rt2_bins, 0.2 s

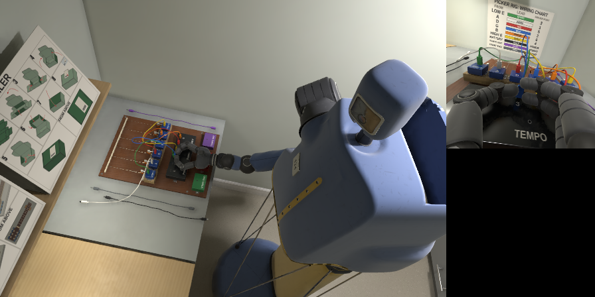R 520 -452 67, 96 -23 -15, -21 -97 16, 3, tips 0 -15 159, 15 8 159, -15 13 160. Base. Camera 511 478 1557, -13 -54 -83, -99 5 12

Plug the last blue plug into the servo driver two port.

0 128 128 128 128 128 128 238 128 125 128 128 130 128 128 130 128 128 128 128
